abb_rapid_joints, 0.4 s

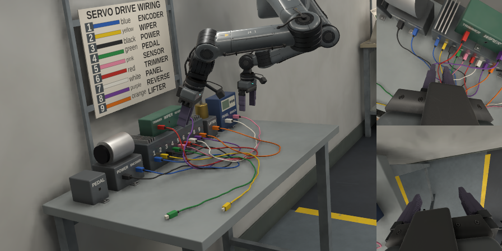R joints -39 4 -6 121 12 -76 13, 221 -238 847, 9 -2 -100, -29 -96 -1, 94. L joints -45 45 39 119 -64 -28 71, 301 496 988, 41 -3 -91, -6 -100 0, 20. Torso joints 578. Base. Camera -197 2014 1411, 29 -92 -27, -96 -27 -11
T_ROB_R: MoveAbsJ [-38.9,3.7,-6.3,120.8,11.6,-76.3,12.9], vmax, fine, tool0;
T_ROB_R: g_MoveTo 94.0;
T_ROB_L: MoveAbsJ [-45.5,45.4,38.8,118.8,-64.2,-27.9,70.8], vmax, fine, tool0;
T_ROB_L: g_MoveTo 19.8;
Set_torso [577.8];
Set_base [0.0,0.0,0.0];

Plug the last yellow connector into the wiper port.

T_ROB_R: MoveAbsJ [-38.9,3.9,-6.4,120.8,11.7,-76.3,13.0], vmax, fine, tool0;
T_ROB_L: MoveAbsJ [-49.4,38.5,45.9,113.9,-61.1,-30.2,72.6], vmax, fine, tool0;
